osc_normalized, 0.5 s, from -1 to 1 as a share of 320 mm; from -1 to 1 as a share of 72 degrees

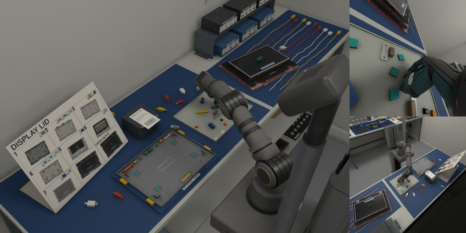R 482 -324 6, 0 0 -100, -61 -79 -1, 1, tips 15 28 90, 16 47 92, 5 36 54. Base. Camera -202 814 1169, 48 -55 -68, -76 -65 0

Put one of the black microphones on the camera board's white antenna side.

[0.041, 0.216, 0.107, 0.000, 0.000, 0.095, 0.99, 0.000, 0.000, 0.000, 0.000, 0.000, 0.000, 0.000, 0.002, -0.003, 0.000, 0.000, 0.000]
